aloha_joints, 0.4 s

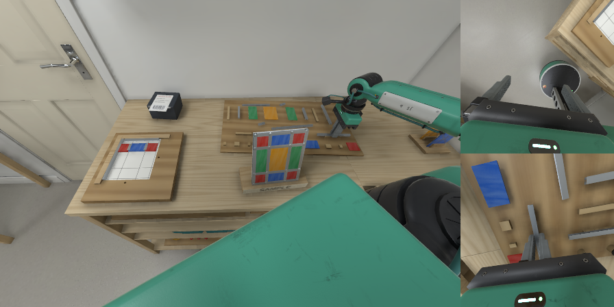R joints 104 103 -114 103 -96 81 -59, 370 -657 31, -1 0 -100, 87 -50 0, 9. L joints 125 83 -99 127 110 -108 47, 384 401 274, 0 0 -100, 0 -100 0, 110. Torso joints 584. Base. Head -28 52. Camera 119 -36 548, 54 -29 -79, -47 -88 0
[2.182, 1.443, -1.720, 2.214, 1.918, -1.885, 0.821, 1.00, 1.818, 1.791, -1.985, 1.798, -1.668, 1.422, -1.023, 0.08, 0.584, 0.000, 0.000, 0.000, -0.489, 0.904]

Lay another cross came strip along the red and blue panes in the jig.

[2.182, 1.444, -1.720, 2.214, 1.918, -1.885, 0.820, 1.00, 1.824, 1.797, -1.943, 1.810, -1.661, 1.469, -1.019, 0.00, 0.584, 0.000, 0.000, 0.000, -0.489, 0.904]
